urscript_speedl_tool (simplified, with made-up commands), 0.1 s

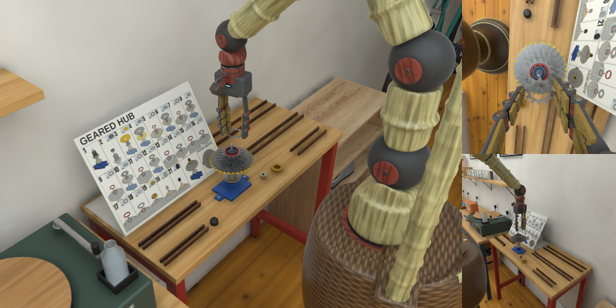R 8 706 1059, 3 100 -1, -86 3 52, 51. Base. Camera 919, 0 60 80, 100 1 0

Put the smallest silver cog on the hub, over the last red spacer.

speedl(in_tool([0.064, -0.003, 0.040, 0.00, -0.01, -0.03]), a=5)
rq_move(179)
set_base([0.000, 0.000, 0.00])
